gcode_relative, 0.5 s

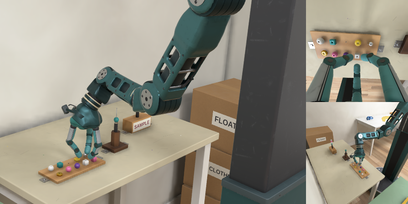R 531 -28 53, -1 0 -100, -40 -91 0, 23, tips 0 -20 153, 17 10 153, -17 10 153. Base. Camera -578 921 740, 63 -71 -33, -73 -68 7

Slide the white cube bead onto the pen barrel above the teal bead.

G91 G1 X0.1 Y-0.2 Z-19.4 A0.0 B0.0 C0.0 S23.1
